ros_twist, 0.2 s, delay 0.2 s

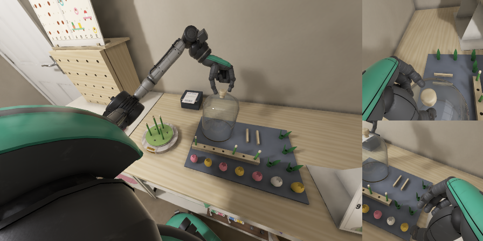R 421 -161 284, -18 38 -91, 91 42 0, 30, tips 15 24 125, 21 69 126, 4 70 125, -12 70 122, -28 72 109. L 536 236 241, -26 -33 -91, -77 64 -1, 25, tips 15 -19 124, 15 -74 125, 6 -44 67, -10 -41 59, -22 -41 53. Base. Head 42 38. Camera 127 58 500, 49 53 -70, 66 -74 -10

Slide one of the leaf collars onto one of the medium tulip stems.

right_twist: {linear: {x: 0.000, y: 0.000, z: 0.000}, angular: {x: 0.00, y: 0.00, z: 0.00}}
right_gripper: {position: 0.030}
right_thumb: {thumb_x: 0.000, thumb_y: 0.000, thumb_z: 0.000}
right_index: {index_x: 0.000, index_y: 0.000, index_z: 0.000}
right_middle: {middle_x: 0.000, middle_y: 0.000, middle_z: 0.000}
right_ring: {ring_x: 0.000, ring_y: 0.000, ring_z: 0.000}
right_little: {little_x: 0.000, little_y: 0.000, little_z: 0.000}
left_twist: {linear: {x: 0.000, y: -0.004, z: 0.081}, angular: {x: 0.00, y: 0.00, z: 0.04}}
left_gripper: {position: 0.017}
left_thumb: {thumb_x: 0.001, thumb_y: -0.015, thumb_z: 0.000}
left_index: {index_x: 0.000, index_y: 0.012, index_z: 0.000}
left_middle: {middle_x: 0.000, middle_y: 0.004, middle_z: 0.006}
left_ring: {ring_x: 0.000, ring_y: 0.000, ring_z: 0.000}
left_little: {little_x: 0.000, little_y: 0.002, little_z: 0.010}
cmd_vel: {linear: {x: 0.000, y: 0.000}, angular: {z: 0.00}}
head: {pan: 0.00, tilt: 0.00}
